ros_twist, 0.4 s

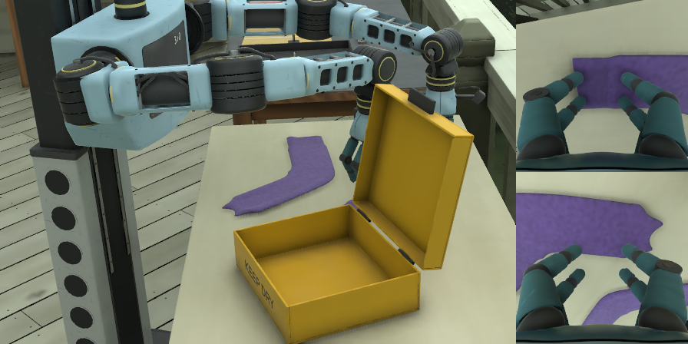R 520 23 856, 0 0 -100, -67 -74 0, 48, tips 19 -32 131, 19 32 131, -19 32 131, -19 -32 131. L 615 260 821, 0 0 -100, 14 -99 0, 46, tips 19 31 131, 19 -31 131, -19 -31 131, -19 31 131. Base. Camera 813 -1422 1572, -31 85 -43, 95 32 -6

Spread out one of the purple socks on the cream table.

right_twist: {linear: {x: -0.001, y: -0.001, z: 0.001}, angular: {x: 0.00, y: 0.00, z: 0.00}}
right_gripper: {position: 0.049}
right_thumb: {thumb_x: 0.000, thumb_y: 0.000, thumb_z: 0.000}
right_index: {index_x: 0.000, index_y: 0.000, index_z: 0.000}
right_middle: {middle_x: 0.000, middle_y: 0.000, middle_z: 0.000}
right_ring: {ring_x: 0.000, ring_y: 0.000, ring_z: 0.000}
left_twist: {linear: {x: -0.001, y: -0.002, z: -0.008}, angular: {x: 0.00, y: 0.01, z: 0.00}}
left_gripper: {position: 0.046}
left_thumb: {thumb_x: 0.000, thumb_y: 0.000, thumb_z: 0.000}
left_index: {index_x: 0.000, index_y: 0.000, index_z: 0.000}
left_middle: {middle_x: 0.000, middle_y: 0.000, middle_z: 0.000}
left_ring: {ring_x: 0.000, ring_y: 0.000, ring_z: 0.000}
cmd_vel: {linear: {x: 0.000, y: 0.000}, angular: {z: 0.000}}
